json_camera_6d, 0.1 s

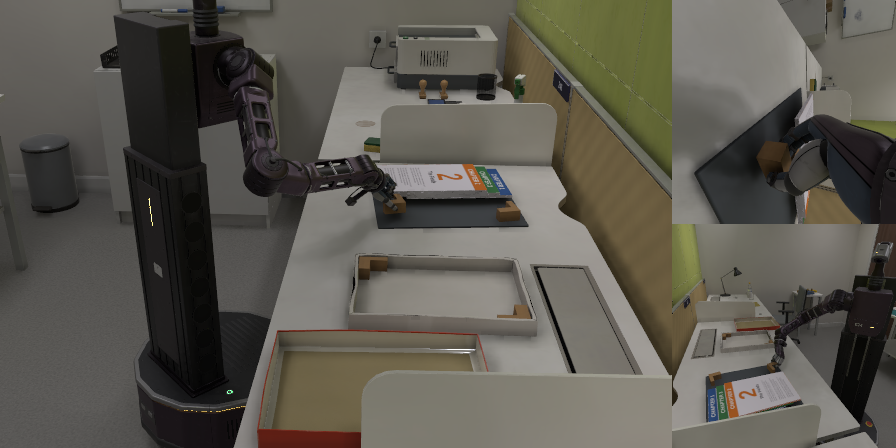R 151 -52 1928, 64 64 43, -18 -42 89, 21, tips 12 20 104, 20 54 106, 5 55 105, -8 34 54, -18 33 49. Base. Camera 812, -1 -91 -42
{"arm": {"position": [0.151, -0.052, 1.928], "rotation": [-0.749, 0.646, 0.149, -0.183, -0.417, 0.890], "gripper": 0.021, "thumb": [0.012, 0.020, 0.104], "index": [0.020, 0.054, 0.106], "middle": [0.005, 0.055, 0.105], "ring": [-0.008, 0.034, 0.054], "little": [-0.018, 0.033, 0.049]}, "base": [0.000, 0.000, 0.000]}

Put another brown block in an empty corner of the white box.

{"arm": {"position": [0.150, -0.081, 1.903], "rotation": [-0.752, 0.637, 0.168, -0.156, -0.420, 0.894], "gripper": 0.006, "thumb": [0.015, 0.043, 0.097], "index": [0.018, 0.041, 0.102], "middle": [0.005, 0.044, 0.101], "ring": [-0.008, 0.034, 0.052], "little": [-0.018, 0.033, 0.047]}, "base": [0.000, 0.000, 0.000]}
